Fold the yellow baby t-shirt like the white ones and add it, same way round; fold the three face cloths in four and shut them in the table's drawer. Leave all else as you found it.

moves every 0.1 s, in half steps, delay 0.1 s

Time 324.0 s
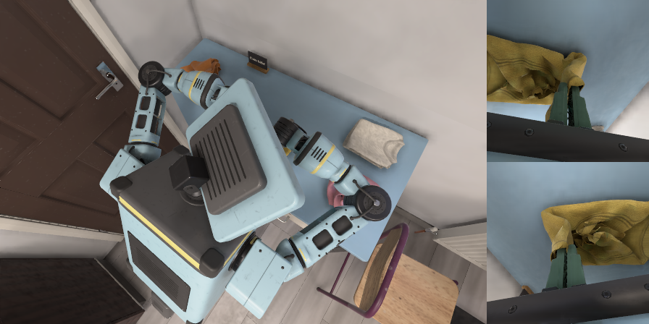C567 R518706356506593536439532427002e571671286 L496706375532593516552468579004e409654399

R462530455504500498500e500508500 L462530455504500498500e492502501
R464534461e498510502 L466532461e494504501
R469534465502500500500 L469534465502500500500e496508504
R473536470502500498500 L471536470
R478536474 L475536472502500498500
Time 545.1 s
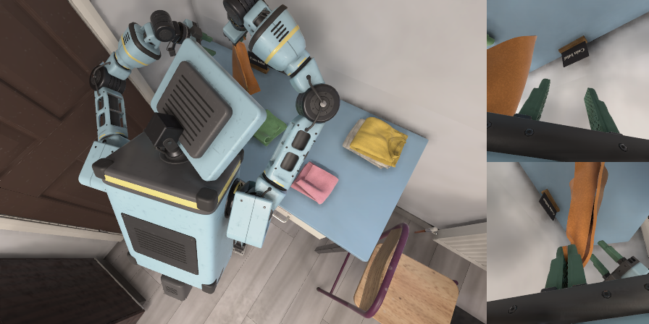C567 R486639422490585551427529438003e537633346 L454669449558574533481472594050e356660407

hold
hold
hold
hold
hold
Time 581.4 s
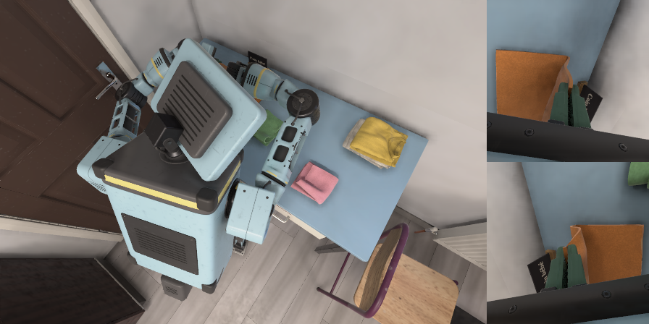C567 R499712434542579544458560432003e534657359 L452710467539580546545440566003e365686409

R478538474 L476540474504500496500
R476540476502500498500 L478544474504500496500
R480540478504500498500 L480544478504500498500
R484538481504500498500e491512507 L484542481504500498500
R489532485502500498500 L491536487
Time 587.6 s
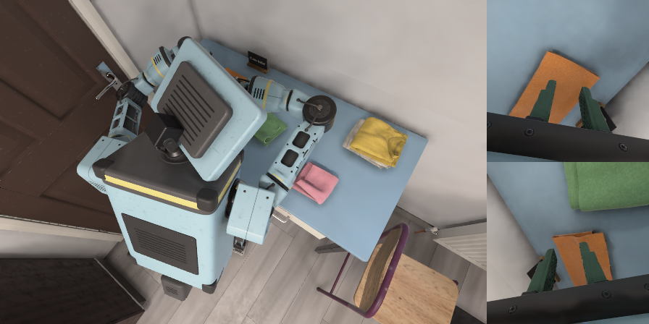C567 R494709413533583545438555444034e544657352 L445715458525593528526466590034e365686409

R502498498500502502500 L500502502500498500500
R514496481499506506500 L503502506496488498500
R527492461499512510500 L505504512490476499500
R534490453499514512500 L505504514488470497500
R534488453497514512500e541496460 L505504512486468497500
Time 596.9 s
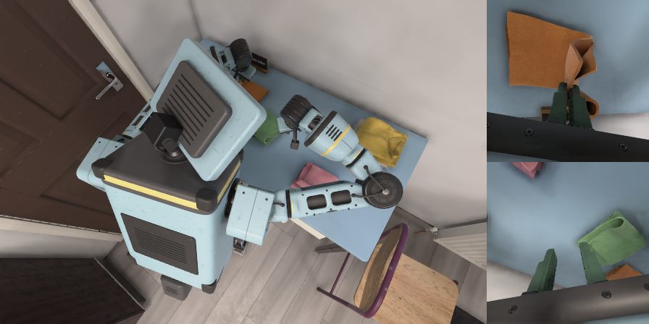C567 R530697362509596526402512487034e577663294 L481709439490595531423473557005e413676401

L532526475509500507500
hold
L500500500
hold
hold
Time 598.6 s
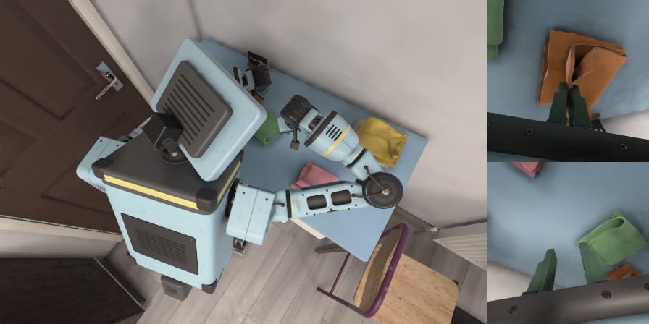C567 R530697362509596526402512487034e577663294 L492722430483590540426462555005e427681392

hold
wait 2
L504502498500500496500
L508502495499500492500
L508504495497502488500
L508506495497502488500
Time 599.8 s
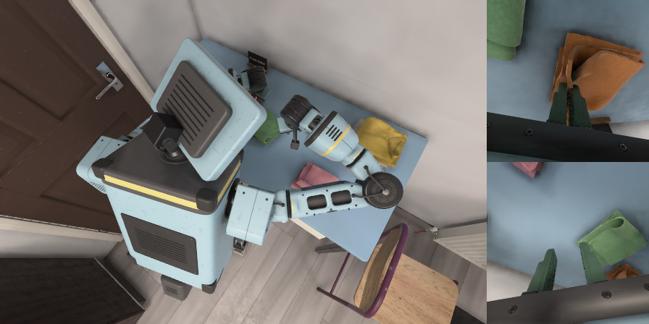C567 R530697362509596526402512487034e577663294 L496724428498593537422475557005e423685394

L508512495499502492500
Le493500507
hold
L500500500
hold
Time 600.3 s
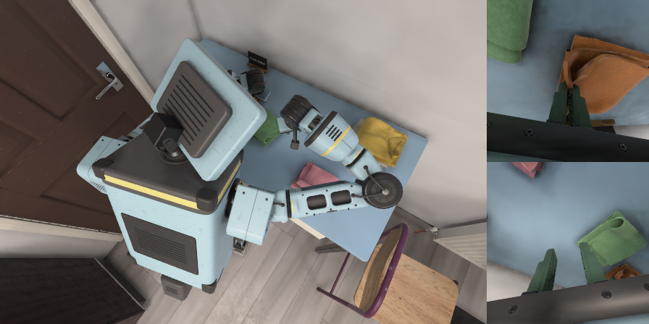C567 R530697362509596526402512487034e577663294 L497726427502593537421478558005e421687395

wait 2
L504500496498500496510
L509500493497500494515
L509498493497500494500
L509498493497500494510
L508500495497500494500
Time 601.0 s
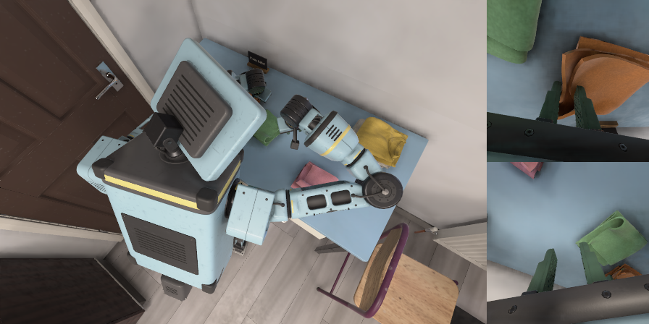C567 R530697362509596526402512487034e577663294 L498726426505593536421482558020e421687395

L504500498497500494500
hold
hold
L502496498500500498500
L502490498500500496500
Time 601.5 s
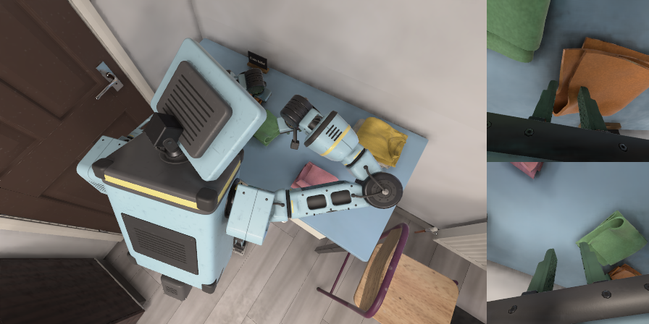C567 R530697362509596526402512487034e577663294 L499726425508594534420486558030e420688396

L500482498498500496500
L498476496498500496503
L499468494498500496500
L499460492498500496503
L499452490499502494500
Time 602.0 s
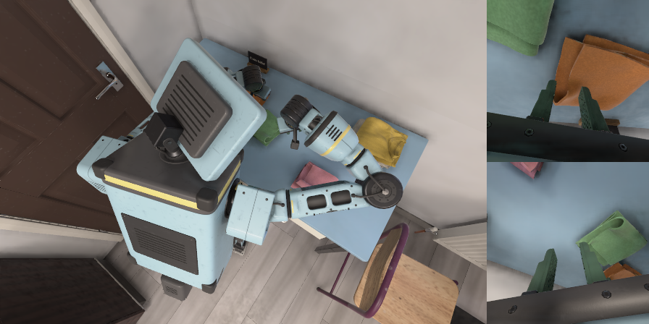C567 R530697362509596526402512487034e577663294 L499721424511594533420489558033e419687397

L497452492
L499468494498500498500
hold
L500500500
hold
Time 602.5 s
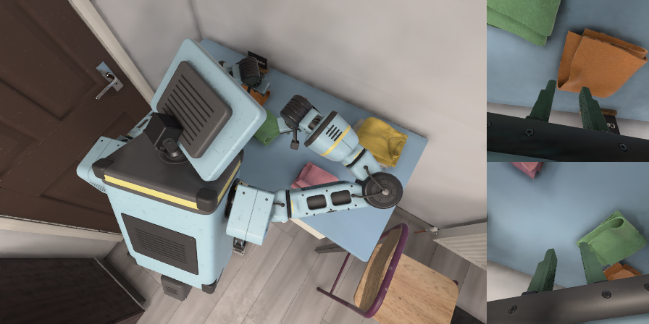C567 R530697362509596526402512487034e577663294 L499711423514594531420493559034e418683398

L496500504500500500503
L481502518494500499500
L465502533488502497500
L456504542484502497500
L457506540484502497503
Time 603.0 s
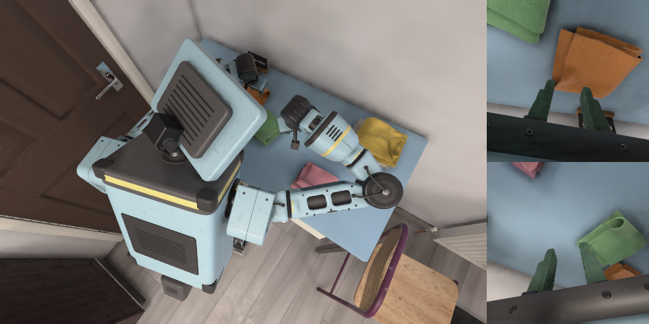C567 R530697362509596526402512487034e577663294 L495712426515595527420496560037e415684400

L461506536484500497500
L465506533484500499500
L467508531484502499500
L470508527486502497500
L474512524486502497500
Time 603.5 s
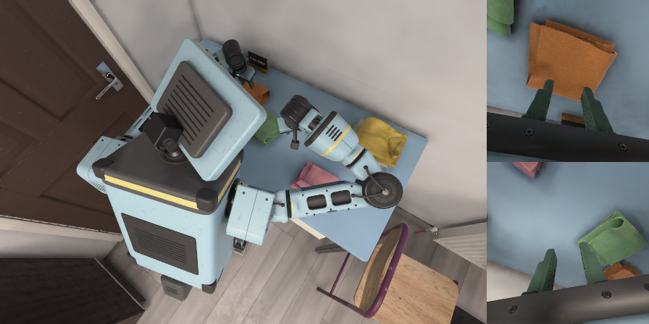C567 R530697362509596526402512487034e577663294 L485713436517598512421507560040e408685403

L476518524488502497503
L480524522488500497500
L480528520488500497500
L481532518490500497500
L485534515490502499500e492504501
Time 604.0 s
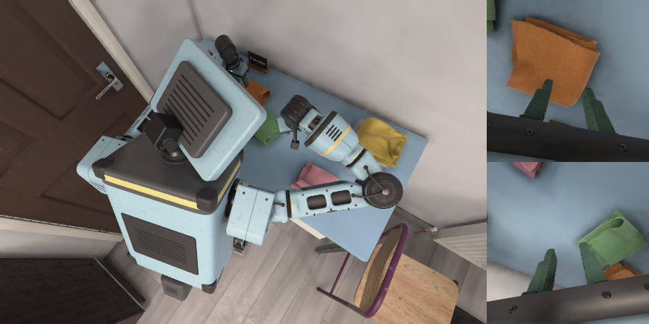C567 R530697362509596526402512487034e577663294 L479718442520598500422516560043e405687404

L493522507494502499500
L498506502
hold
hold
L500508500
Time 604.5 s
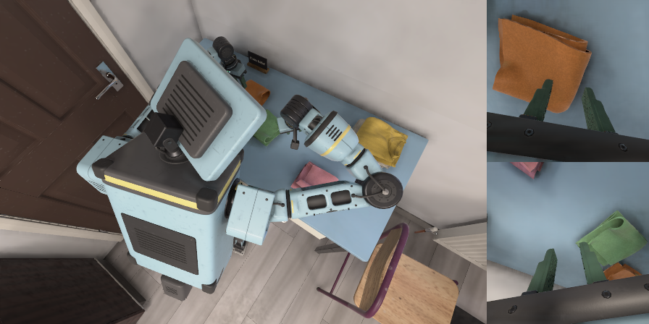C567 R530697362509596526402512487034e577663294 L477723444522598495422520560043e403688404

L502516500
L502522500
L502520498
L502520498
L500518500
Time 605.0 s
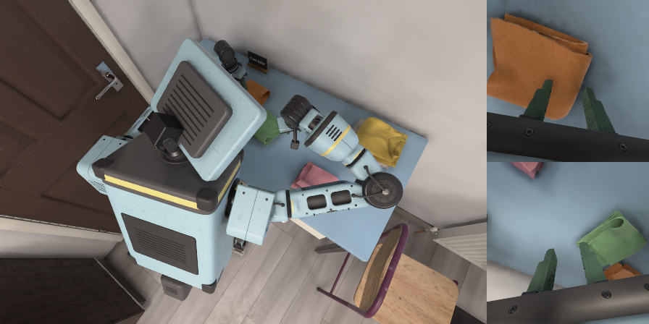C567 R530697362509596526402512487034e577663294 L477727443521598495422520560043e403690404

L500512500
hold
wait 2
L502502500
L502506500
L502510500
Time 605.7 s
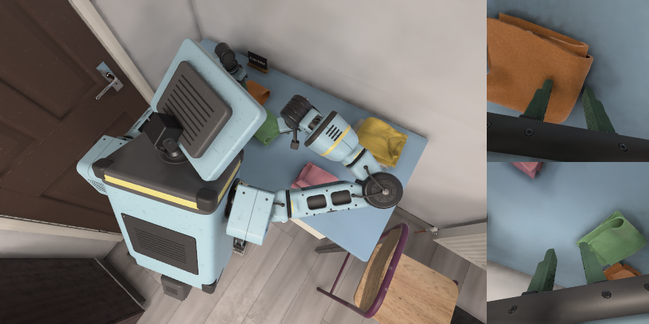C567 R530697362509596526402512487034e577663294 L477730443522598495422520560043e403691404

L502510500
L502508498
L502508498
hold
hold
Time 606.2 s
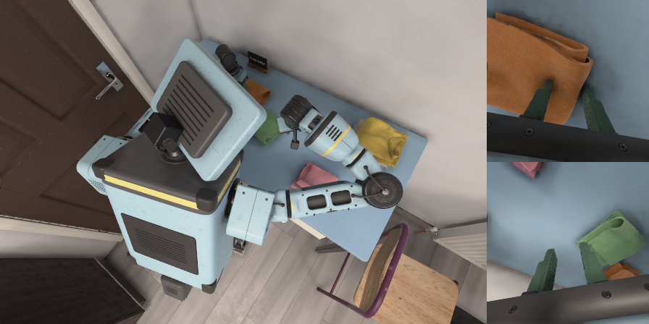C567 R530696362509596526402512487034e577663294 L478732443522597495422520560043e403692403

hold
L502504500500500502496
L504504498
L506504495500500500496
L506506495
L504506498500500500496
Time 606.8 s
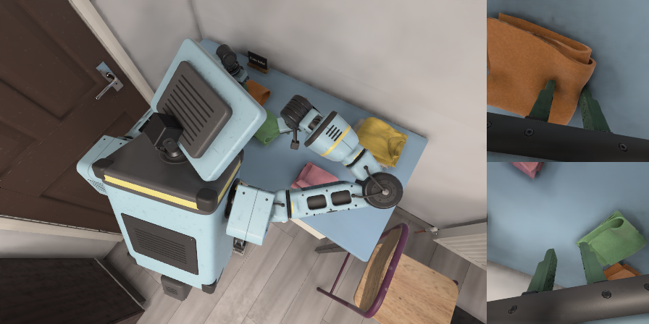C567 R530697362509596526402512487034e577663294 L478731443522597495422520560035e404692403

L506506495
L504508496500500502496
L506508495
L504508498500500502496
L504508498
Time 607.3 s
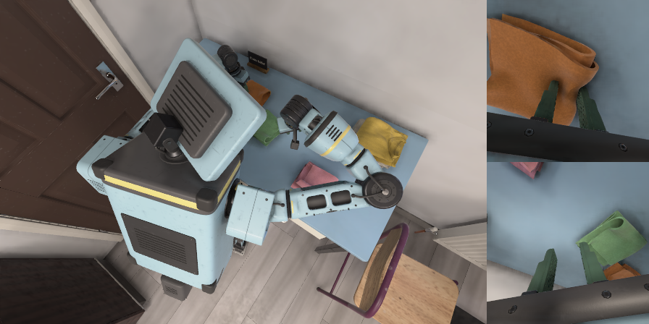C567 R530696362509596526402512487034e577663294 L480731442522597495422520560024e405692403

L502510498498500500496
L504510498
L502510498500500502496
L502508498
L500510500500500502496
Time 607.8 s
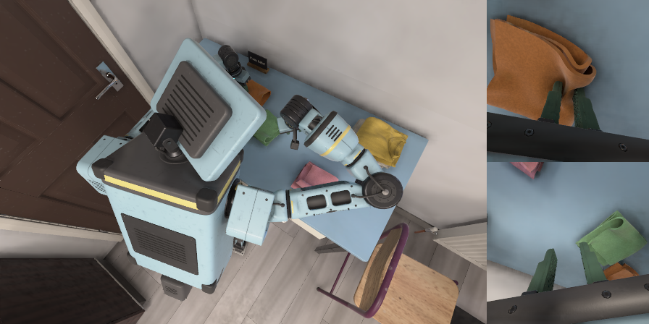C567 R530696362509596526402512487034e577663294 L480731441522598495422520560017e406692402

hold
L500510500500500500496
hold
L498510502500500502497
hold
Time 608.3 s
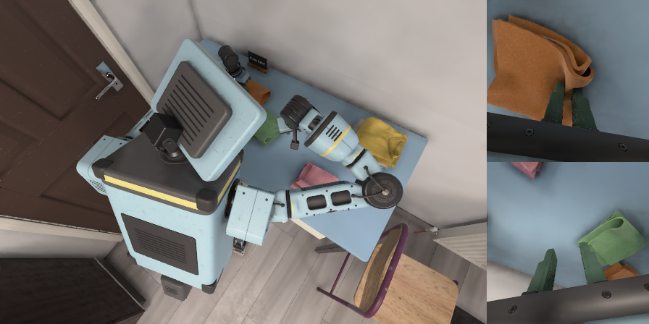C567 R530696362509596526402512487034e577663294 L481731441522597495423521560011e406692402

hold
hold
L498510502500498500497
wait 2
L498512500498500502500
hold
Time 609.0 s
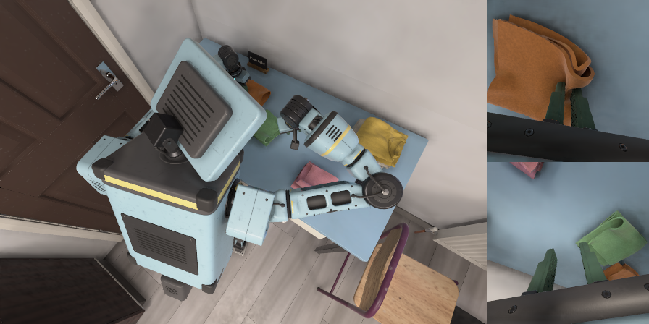C567 R530696362509596526402512487034e577663294 L481731441522597495422521559010e405692402

L498510502500500502500
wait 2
L500494500502500502500
L500486498504498504500
L502478496507498505497
L505470493507498505500
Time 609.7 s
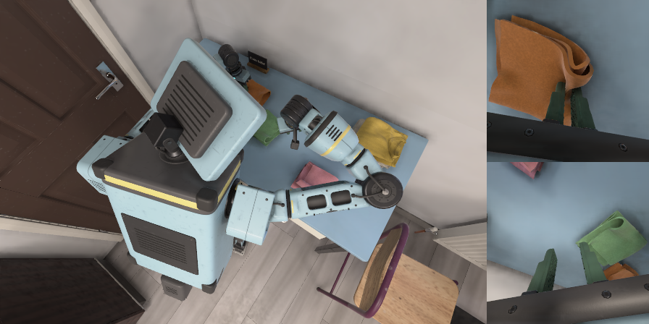C567 R530697362509596526402512487034e577663294 L481730441521598497422519559010e406692402

L507464491506498503500
L507462489506498503500
L507458489506498503500
L511454485508500505500
L515452483508500505500
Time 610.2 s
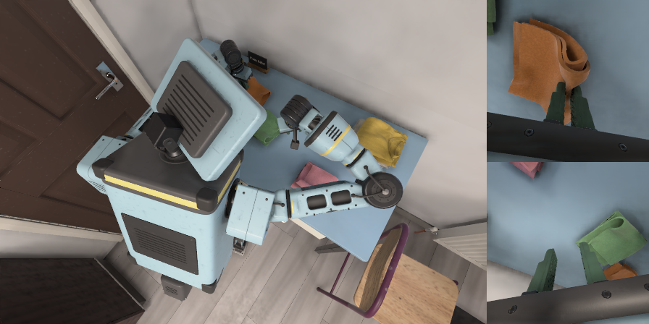C567 R530696362509596526402512487034e577663294 L482720439517598503420512559009e408687403

L514450481508500505500
L510448481508498505500
L503448484508498505500
L495450484506492501500e496472504
L486452483504486500500e485470509
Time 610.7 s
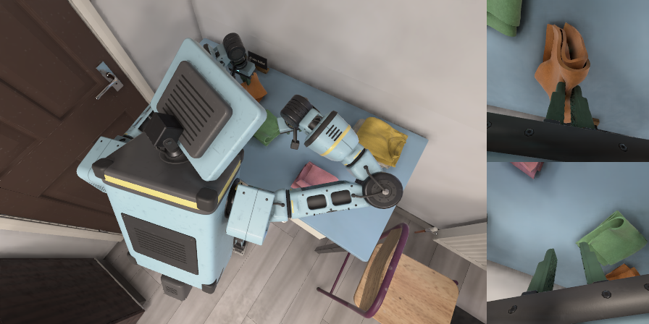C567 R530697362509596526402512487034e577663294 L485706434512599511419504559009e411680402

L476452482502484498500e471466515
L470452479500484498500e461462515
L461454473500482498500e455456518
L457454470500482498500e449452517
L449454470500484498500e437452514
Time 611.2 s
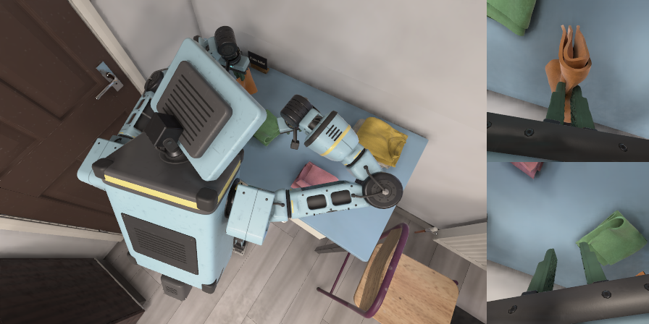C567 R530697362509596526402512487034e577663294 L479693428512598515412504547009e403670406

L447456473500484498500e439450511
L464474483e460470506
L485494493e488492503
hold
L502502500500498500500
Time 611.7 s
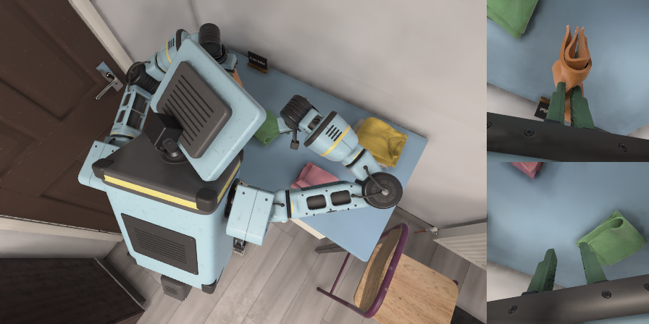C567 R530696362509596526402512487034e577663294 L468685423512598517407505538009e392661408

hold
L500500500
hold
hold
hold
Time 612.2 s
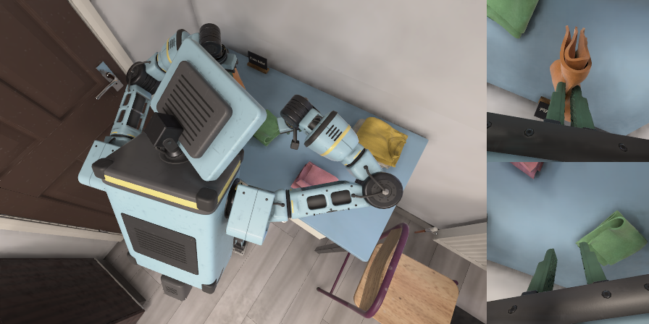C567 R530697362509596526402512487034e577663294 L469685423512598517407505537009e392661408

hold
hold
hold
hold
hold
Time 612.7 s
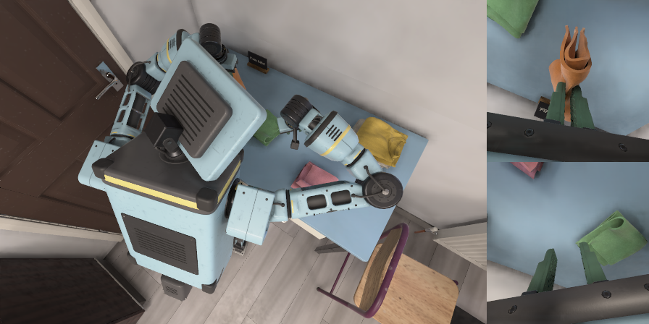C567 R530697362509596526402512487034e577663294 L469685423512598517407505537009e392661408

hold
hold
hold
hold
hold
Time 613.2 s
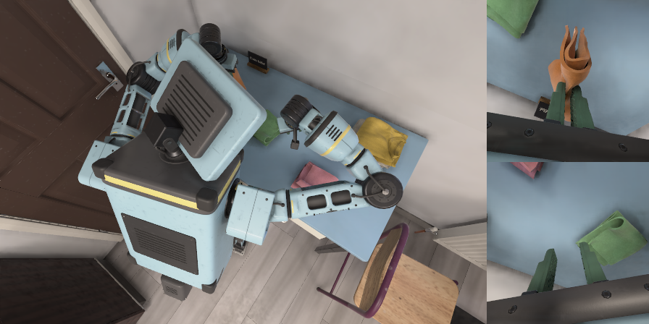C567 R530697362509596526402512487034e577663294 L469685423512598517407505537009e392661408

hold
hold
hold
hold
hold
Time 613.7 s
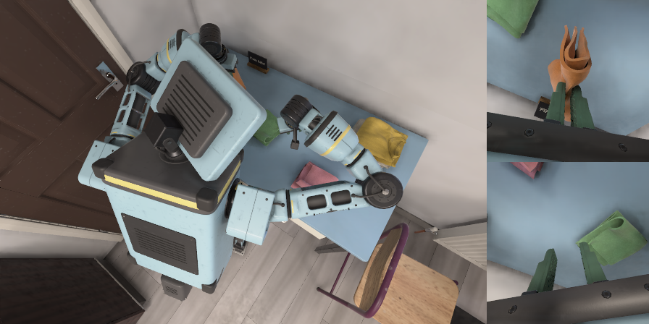C567 R530697362509596526402512487034e577663294 L469685423512598517407505537009e392661408

B500500498
B497501492
B494502483
B490503472
B487503461
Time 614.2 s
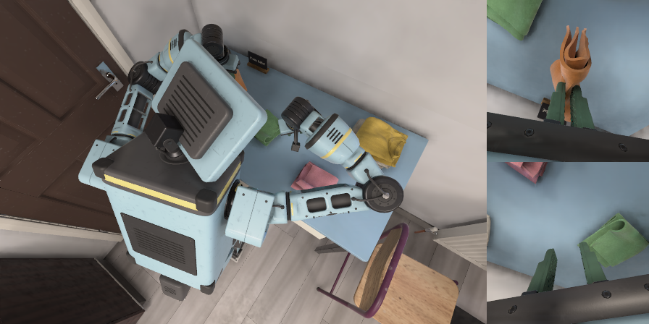C567 R531697359509596526401512489034e576663290 L471686421512598516408505539009e394661408

B484504452
B482505444
B479507436
B477508430
B476508425
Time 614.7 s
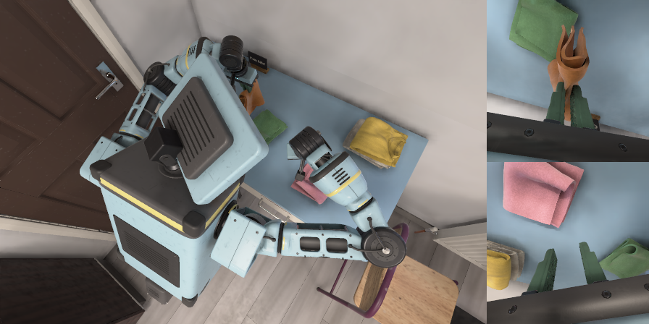C567 R537697331514596524401512508034e568663254 L490685403515598514417505555009e411661405

B475508423
B474508420
B474508420
B474509421
B475509424
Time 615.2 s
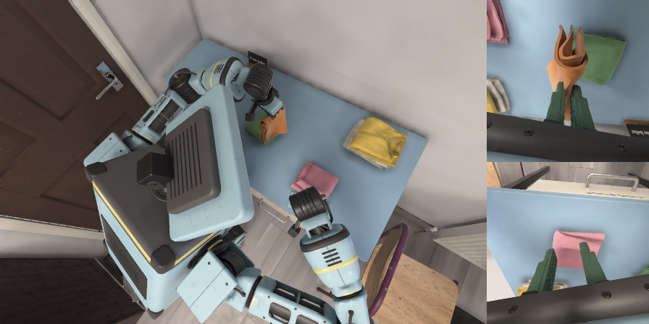C567 R535697287520596519408512536034e543663205 L511685369518598509436504577009e436661394

B476508427
L500500502500502500500 B478507432
B480506439
B483505447
B486504456
